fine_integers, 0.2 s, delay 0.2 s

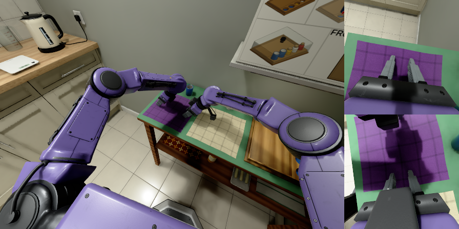R 607 101 21, 10 52 -85, 98 -19 0, 36. L 642 278 21, 10 52 -85, 98 -20 0, 36. Base. Head 19 50. Camera 123 25 583, 61 21 -77, 33 -95 0
60744,10128,2053,-21036,-17261,-6048,3599,64237,27801,2057,-21057,-17278,-6063,3619,0,0,0,3311,8743

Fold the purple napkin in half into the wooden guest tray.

60772,10138,1853,-21038,-17261,-6046,3599,64266,27820,1852,-21064,-17278,-6063,3618,-4,0,2,3304,8739
